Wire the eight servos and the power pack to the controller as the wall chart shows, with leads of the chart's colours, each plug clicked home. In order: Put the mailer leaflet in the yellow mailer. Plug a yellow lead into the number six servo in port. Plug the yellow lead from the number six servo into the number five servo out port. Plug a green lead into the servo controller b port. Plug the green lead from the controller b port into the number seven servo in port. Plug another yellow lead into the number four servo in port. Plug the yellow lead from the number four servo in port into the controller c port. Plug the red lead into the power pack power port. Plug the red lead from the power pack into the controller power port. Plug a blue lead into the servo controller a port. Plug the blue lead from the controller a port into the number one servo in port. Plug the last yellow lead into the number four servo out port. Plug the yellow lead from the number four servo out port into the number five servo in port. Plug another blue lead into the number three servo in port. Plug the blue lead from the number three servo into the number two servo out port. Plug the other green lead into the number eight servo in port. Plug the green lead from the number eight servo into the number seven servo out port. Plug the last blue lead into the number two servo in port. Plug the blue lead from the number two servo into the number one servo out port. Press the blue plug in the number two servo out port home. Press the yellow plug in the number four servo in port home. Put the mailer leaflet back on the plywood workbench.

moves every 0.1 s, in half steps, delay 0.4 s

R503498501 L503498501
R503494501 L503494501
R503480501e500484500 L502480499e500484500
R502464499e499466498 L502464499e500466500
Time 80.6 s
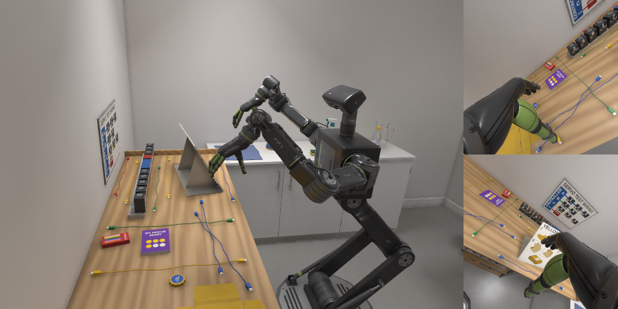C520 R522602632500600500401500489096t515488623i521606624m504606625r487607622l472604602e568587701 L499616524500600500599500512096t515512623i521394624m504394625r487393622l472396602e572610487

R502450499e499456498 L503450501e499456503
R502450499e498456496 L503450501e497456503
R503452501e499458498 L503452501e499456503
R504458500e500460500 L502456499e500460500
R504460500e498462501 L502458499e500462500
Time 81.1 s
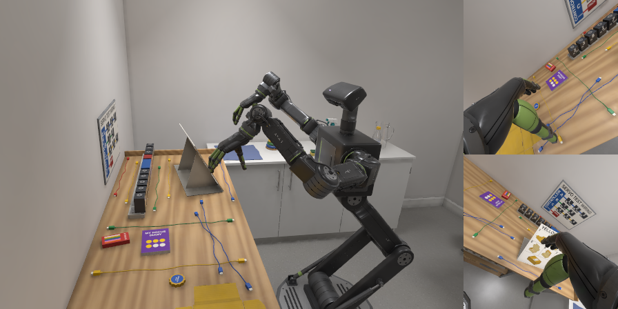C520 R522595632500600500401500489096t515488623i521606624m504606625r487607622l472604602e568581701 L499609524500600500599500512096t515512623i521394624m504394625r487393622l472396602e572604487

R502458499e498460501 L503458501e500460500
R502458499e498458501 L503458501e500460500
R503466501e499460503 L504464500e501462497
R503480501e500476504 L504480500e503476497
L502494499
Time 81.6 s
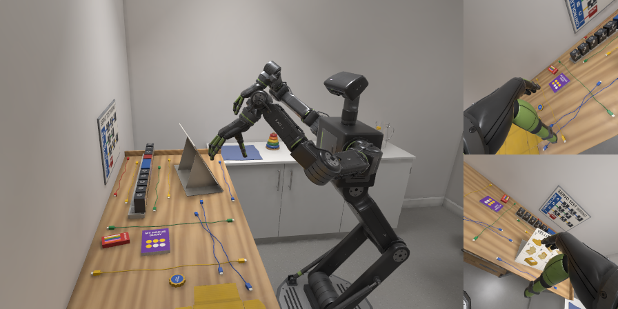C520 R522583632500600500401500489096t515488623i521606624m504606625r487607622l472604602e568570700 L499598524500600500599500512096t515512623i521394624m504394625r487393622l472396602e572593487

L502500499
hold
hold
hold
Lm500502500
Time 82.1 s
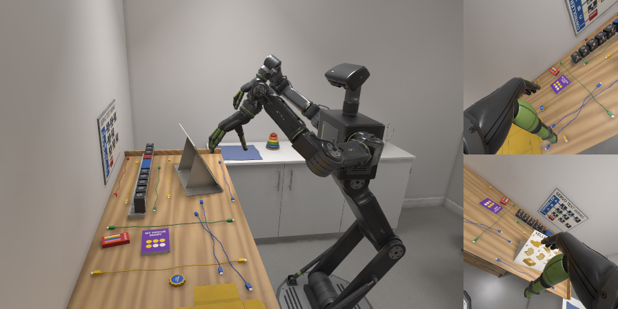C520 R522579632500600500401500490096t515488623i521606624m504606625r487607622l472604602e568564701 L499594524500600500599500512096t515512623i521394624m504394625r487393622l472396602e573587487

Li498500500m500519499r500511501l500502501
Li496500500m500544485r500542494l502524507
Li495500500m501555462r502564467l506554496
Lm502542456r503552448l507561468
Li498500500m502518468r502524456l504538454
Lm501504487l502512463
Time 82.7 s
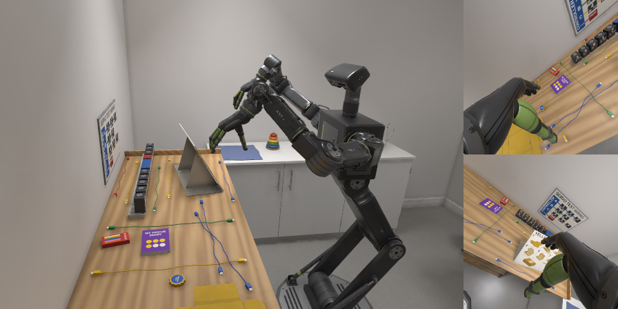C520 R522579632500600500401500490096t515488623i521606624m504606625r487607622l472604602e568564701 L499593524500600500599500512096t515512623i520394624m504406625r487400622l472398603e573587487

Lm501501494r500500495l500500483
Lt500499500i500501500m500500496r500499495l501500494
L498498510503498497500t500488501i500511501
L492502526506496493500t500486501i500512501
L489504538509494491500t500485501i500515501
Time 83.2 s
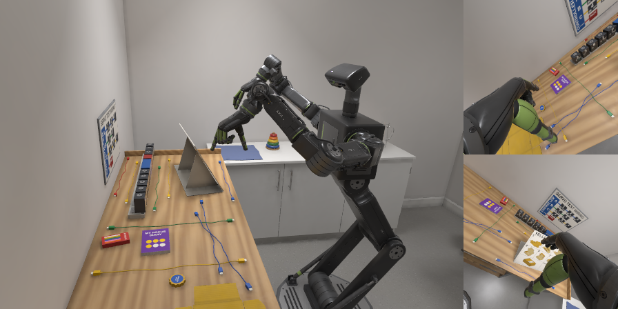C520 R522579632500600500401500489096t515488623i521606624m504606625r487607622l472604602e568564701 L499593524500600500599500512072t515512623i516395624m506456578r490461570l479461562e573587487

L486504542511494490500t500487500i500514500
L492500530507494492500t500487500i500513500
L499498512t500487500i500512500
L503498501t500488500i500512500
Lt500490500i500512500
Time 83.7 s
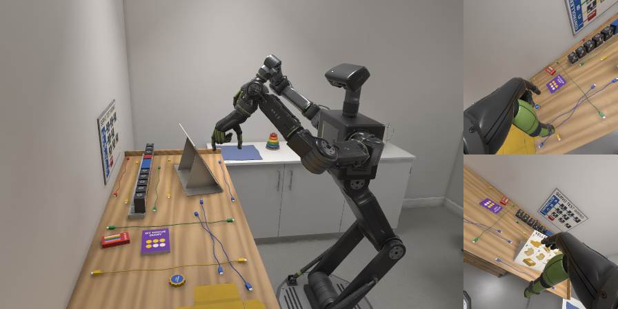C520 R522579632500600500401500490096t515488623i521606624m504606625r487607622l472604602e568564701 L497594531506600506599493515045t515495624i516413625m506456575r490460566l479461559e568587492

Lt500491500i500505500
Lt500497500i500504500
Lt500497500i499503500
L503496501t500497499i500504499m500500499
L504494500t501484496i502515496m500500497r500500498l500499498
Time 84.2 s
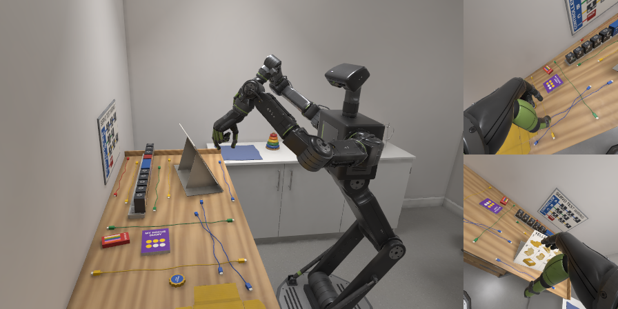C520 R523579632500600500401500489096t515488623i521606624m504606625r487607622l472604602e568564701 L496594533508599508598491517019t515477624i516430625m506456575r490460566l479461559e567586494

Lt500494499i500506499m500500499r500500499l500499500
Lt501488497i501512497m500500498r500500497l500499498
Lt499507502i498492502m500500502r500500501l500500501
hold
Le508484494
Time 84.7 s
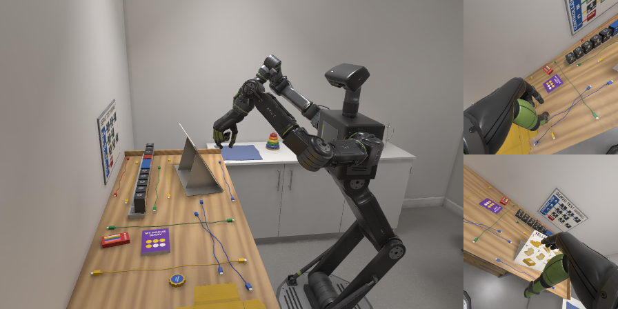C520 R522579632500600500401500490096t515488623i521606624m504606625r487607622l472604602e568564701 L496594533508599508598491516004t516468623i517440623m506456573r490460565l479461558e567586494

Lt500504501e516472488
Le515466491
Le516466492
Le518468492
hold
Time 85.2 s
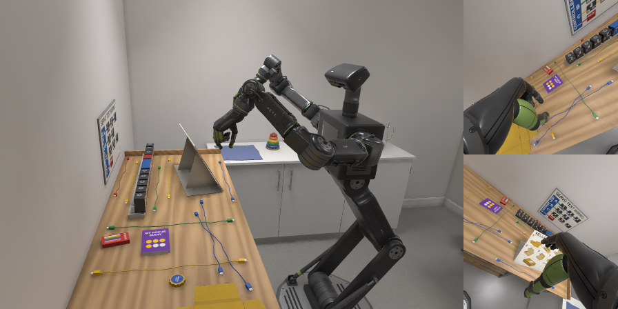C520 R522579632500600500401500489096t515488623i521606624m504606625r487607622l472604602e568564701 L496594533508599507598491516012t515472624i515434625m506456575r490460566l478461559e569583493

Le503490501
hold
hold
hold
hold
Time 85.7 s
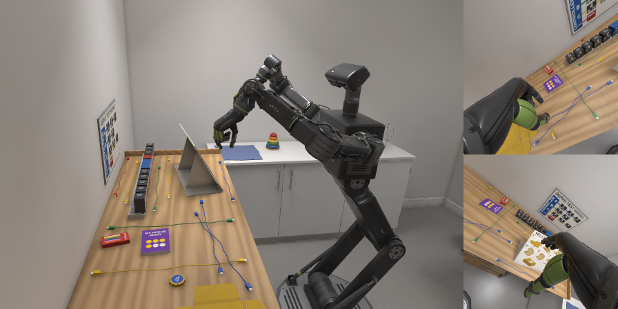C520 R522579632500600500401500490096t515488623i521606624m504606625r487607622l472604602e568564701 L496594533508599507598491516013t515473624i515434625m506456575r490460566l478461559e572576491

B504497495
B513490483
B526480467
B536472453
B542467446
B542466445
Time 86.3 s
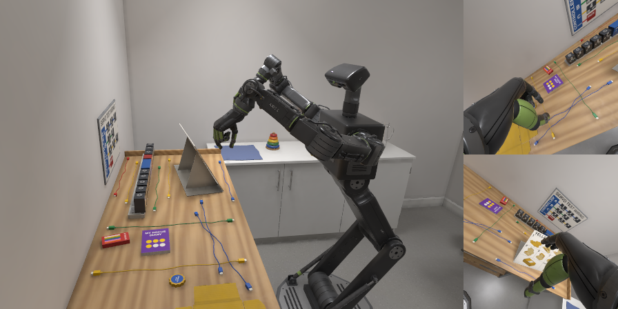C520 R523578633500600500400500491096t515488623i521606624m504606625r487607622l472604602e568564704 L495594534507599508598491515013t515473624i515434625m506456575r490460566l478461559e567576494

B537470451
B528477462
B517487478
B508495490
L507498486 B510496489
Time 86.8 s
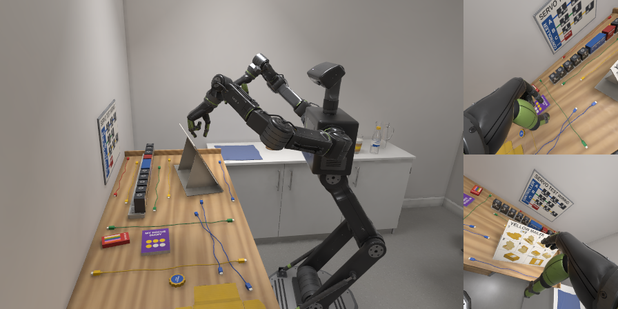C520 R507580669501600499400501509096t515488623i521606624m504606625r487607622l472604602e568564729 L463595577510599506600490498013t515473624i515434625m506456575r490460566l478461559e528576523

B521492477
B533486465
B541482456
B545480453
B545480453
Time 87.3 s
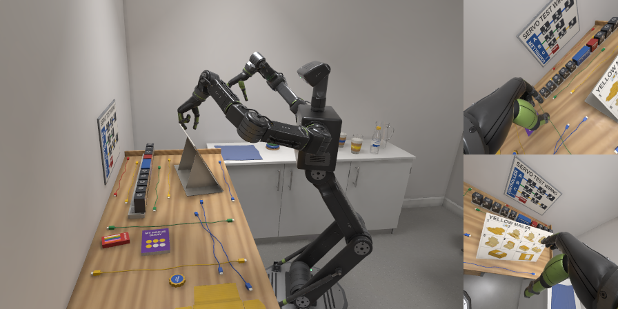C520 R508577680499600501401499516096t515488623i521606624m504606625r487607622l472604602e568564737 L457593591509599506599492490013t515473624i515434625m506456575r490460566l478461559e514576534

B540483458
B531487467
B519492479
B507497491
hold
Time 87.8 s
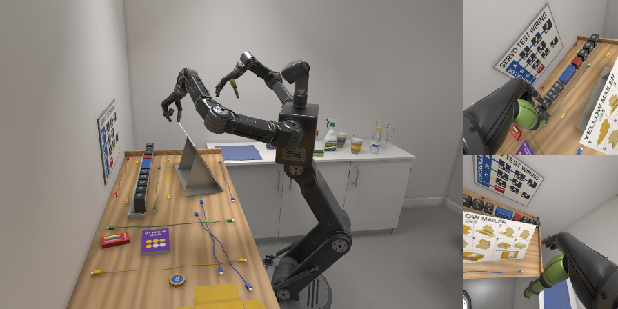C520 R496580712501600499405501532096t515488623i521606624m504606625r487607622l472604602e568564756 L431595633511599503596490474013t515473624i515434625m506456575r490460566l478461559e481576565

hold
hold
hold
hold
hold
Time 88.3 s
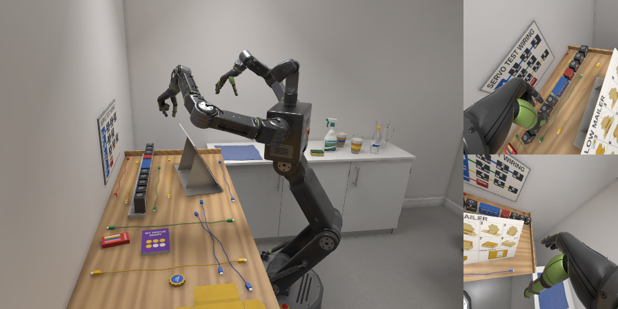C520 R497579720500600500407500537096t515488623i521606624m504606625r487607622l472604602e570564760 L428594645510599503595491469013t515473624i515434625m506456575r490460566l478461559e475576572

hold
hold
hold
L501500506501498497500
L499504518499496494500
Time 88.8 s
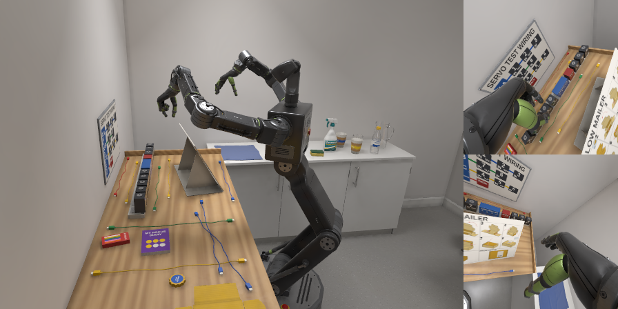C520 R496579720500600500407500537096t515488623i521606624m504606625r487607622l472604602e569564760 L427594645511599503595491469013t515473624i515434625m506456575r490460566l478461559e475576572

L500506533499490489500
L503508545501486484500
L506510557502482479500
L507512563501478478500
L512516563499476478500
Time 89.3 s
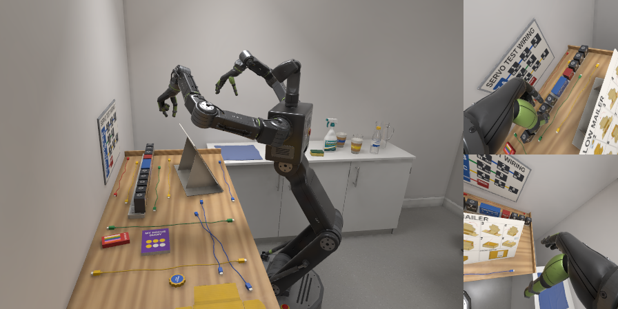C520 R496579720500600500407500537096t515488623i521606624m504606625r487607622l472604602e569564760 L427595647514599503595488471013t515473624i515434625m506456575r490460566l478461559e474576577

L515524557497478479500
L520540548493480479500
L524554537491482480500
L527556525490486483500
L527550512491490485500
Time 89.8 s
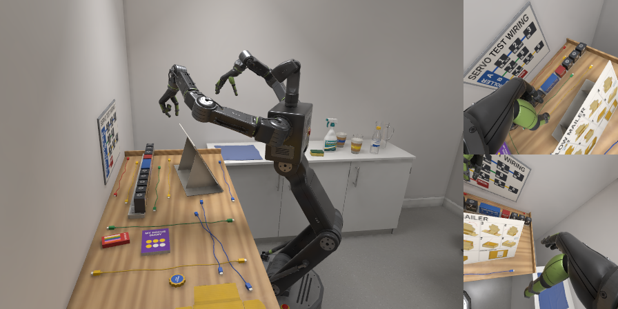C520 R496579720500600500407500537096t515488623i521606624m504606625r487607622l472604602e569564760 L429599663532595508595469489013t515473624i515434625m506456575r490460566l478461559e474575597

L521534503492494488500e502510519
L515518500494498492500
hold
hold
hold
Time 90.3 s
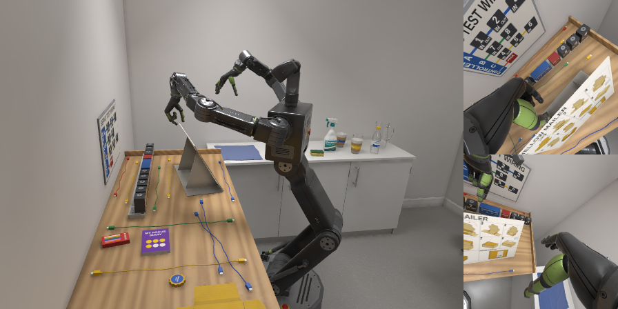C520 R496579720500600500407500537096t515488623i521606624m504606625r487607622l472604602e569564760 L436612671546588505588453505013t515473624i515434625m506456575r490460566l478461559e474580607

hold
hold
L502500495
hold
L502498495
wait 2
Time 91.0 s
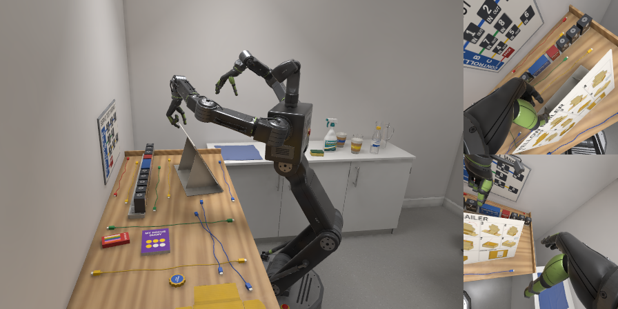C520 R496579720500600500407500537096t515488623i521606624m504606625r487607622l472604602e569564760 L437613672548587504587451506013t515473624i515434625m506456575r490460566l478461559e475580608

hold
Lt500501500i500497501
Lt500509501i500488502m499500510r500501505l501501501
Lt500523502i500475502m498486534r499499525l502504513
Lt500533500i502468499m498463547r497473550l499491538
Lt500530497i505474497m499443538r495440549l495458547
Li504485497m499450517r499441529l491433528
